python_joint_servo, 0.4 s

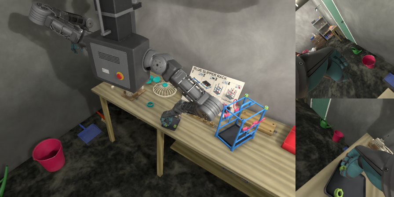R joints -19 65 -43 116 -104 39 98, 157 -226 21, 0 0 -100, -20 98 0, 11, tips 15 34 124, 24 60 125, 6 60 125, -10 41 61. L joints 43 144 -54 140 108 -101 166, 113 522 453, -1 1 -100, 95 -30 -1, 26, tips 15 -26 124, 24 -68 126, 6 -67 125, -10 -40 66. Torso joints 516. Base. Camera -733 -682 1078, 64 44 -63, 55 -84 -3
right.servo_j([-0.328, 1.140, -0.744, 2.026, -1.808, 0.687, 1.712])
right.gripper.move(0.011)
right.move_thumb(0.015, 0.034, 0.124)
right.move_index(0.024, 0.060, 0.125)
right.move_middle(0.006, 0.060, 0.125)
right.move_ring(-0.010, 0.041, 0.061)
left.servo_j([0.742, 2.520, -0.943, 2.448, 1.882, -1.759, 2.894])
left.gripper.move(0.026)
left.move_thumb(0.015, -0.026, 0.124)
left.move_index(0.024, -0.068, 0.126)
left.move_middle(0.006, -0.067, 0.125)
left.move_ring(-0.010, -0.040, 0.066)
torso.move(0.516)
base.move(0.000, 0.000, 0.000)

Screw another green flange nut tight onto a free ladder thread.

right.servo_j([-0.338, 1.174, -0.732, 2.064, -1.804, 0.681, 1.733])
right.gripper.move(0.000)
right.move_thumb(0.016, 0.043, 0.121)
right.move_index(0.023, 0.055, 0.124)
right.move_middle(0.006, 0.055, 0.123)
right.move_ring(-0.010, 0.042, 0.057)
left.gripper.move(0.027)
left.move_thumb(0.015, -0.025, 0.124)
left.move_middle(0.006, -0.068, 0.125)
left.move_ring(-0.010, -0.041, 0.065)
